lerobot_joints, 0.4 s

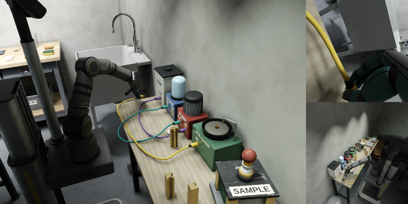R joints -58 29 -24 100 -110 -34 61, 429 374 47, 36 5 -93, -13 99 0, 12, tips 13 25 104, 17 48 106, 4 50 105. Torso joints 450. Base. Camera 126 -923 766, 25 83 -50, 95 -32 -5
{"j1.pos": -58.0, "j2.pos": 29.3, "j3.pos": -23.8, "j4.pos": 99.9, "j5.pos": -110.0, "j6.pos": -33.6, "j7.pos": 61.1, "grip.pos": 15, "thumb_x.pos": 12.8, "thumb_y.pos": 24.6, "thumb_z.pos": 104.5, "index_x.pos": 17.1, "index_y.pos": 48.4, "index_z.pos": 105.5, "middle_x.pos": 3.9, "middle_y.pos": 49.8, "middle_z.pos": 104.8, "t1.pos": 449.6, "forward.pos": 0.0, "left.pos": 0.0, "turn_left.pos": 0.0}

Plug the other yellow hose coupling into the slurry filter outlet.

{"j1.pos": -53.8, "j2.pos": 19.6, "j3.pos": -27.8, "j4.pos": 107.2, "j5.pos": -113.5, "j6.pos": -38.5, "j7.pos": 55.1, "grip.pos": 0, "thumb_x.pos": 13.8, "thumb_y.pos": 37.0, "thumb_z.pos": 101.3, "index_x.pos": 16.7, "index_y.pos": 39.3, "index_z.pos": 102.3, "middle_x.pos": 4.1, "middle_y.pos": 45.3, "middle_z.pos": 102.9, "t1.pos": 449.6, "forward.pos": 0.1, "left.pos": 0.0, "turn_left.pos": 0.0}
